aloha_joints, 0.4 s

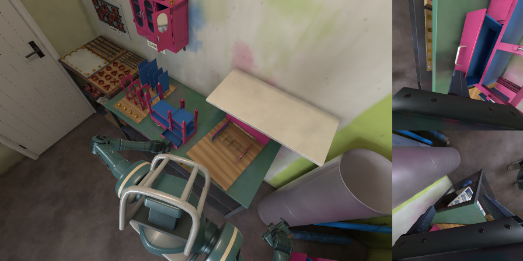R joints -48 53 44 135 59 -75 -54, 305 -420 169, 42 0 -91, -85 34 -39, 110. L joints 11 78 -54 118 19 -37 -26, 396 352 46, 59 -5 -81, 80 -8 59, 0. Torso joints 492. Base. Camera 10 -93 1234, 43 27 -86, 58 -82 3
[0.193, 1.361, -0.936, 2.054, 0.325, -0.648, -0.457, 0.00, -0.845, 0.918, 0.761, 2.358, 1.029, -1.316, -0.941, 1.00, 0.492, 0.000, 0.000, 0.000]

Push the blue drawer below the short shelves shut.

[0.381, 1.228, -0.988, 1.904, 0.492, -0.684, -0.646, 0.00, -0.846, 0.916, 0.761, 2.358, 1.028, -1.316, -0.942, 1.00, 0.493, 0.000, 0.000, 0.000]
